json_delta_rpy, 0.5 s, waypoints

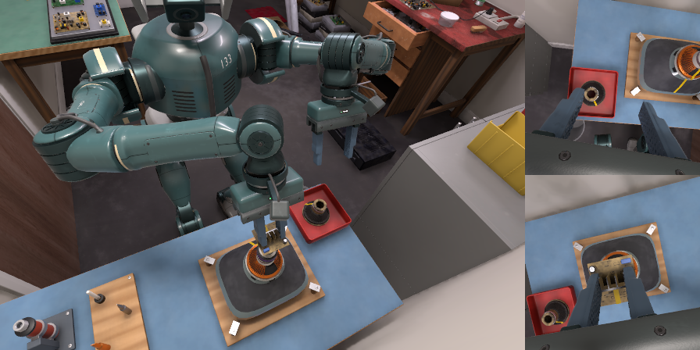R 561 -57 288, 36 -2 -93, -7 -100 -1, 27. L 471 151 308, 38 -7 -92, -18 -98 0, 66. Base. Camera 719 -207 763, -48 34 -81, 49 87 8

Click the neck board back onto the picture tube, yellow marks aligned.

{"right": {"position": {"x": 0.4, "y": 0.0, "z": 2.0}, "rotation": {"roll": -0.3, "pitch": 0.5, "yaw": -0.1}, "grip": 0.00}, "left": {"position": {"x": 2.4, "y": -0.3, "z": -1.2}, "rotation": {"roll": 0.0, "pitch": 0.2, "yaw": 0.0}}, "base": {"forward": 0.5, "left": -0.5, "turn_left": 0.0}}
